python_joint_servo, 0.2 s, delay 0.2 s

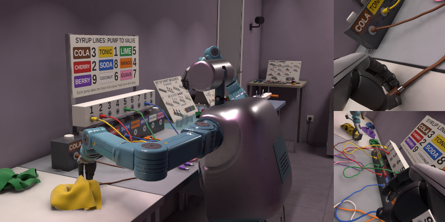R joints 108 75 -34 94 122 -103 -15, 424 -371 287, 8 17 -98, 58 79 19, 24, tips 15 27 124, 24 67 125, 7 66 125. L joints 111 91 -92 117 92 -54 -5, 499 385 16, 4 3 -100, -86 51 -2, 15, tips 14 -30 125, 26 -59 126, 7 -61 125. Torso joints 150. Base. Camera -347 1424 520, 44 -88 -18, -89 -45 0
right.servo_j([1.890, 1.316, -0.598, 1.646, 2.126, -1.795, -0.257])
right.gripper.move(0.024)
right.move_thumb(0.015, 0.027, 0.124)
right.move_index(0.024, 0.067, 0.125)
right.move_middle(0.007, 0.066, 0.125)
left.servo_j([1.943, 1.582, -1.608, 2.041, 1.598, -0.945, -0.089])
left.gripper.move(0.015)
left.move_thumb(0.014, -0.030, 0.125)
left.move_index(0.026, -0.059, 0.126)
left.move_middle(0.007, -0.061, 0.125)
torso.move(0.150)
base.move(0.000, 0.000, 0.000)

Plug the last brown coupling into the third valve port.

right.gripper.move(0.025)
right.move_middle(0.007, 0.067, 0.125)
left.gripper.move(0.026)
left.move_thumb(0.015, -0.026, 0.124)
left.move_index(0.024, -0.066, 0.126)
left.move_middle(0.006, -0.066, 0.125)
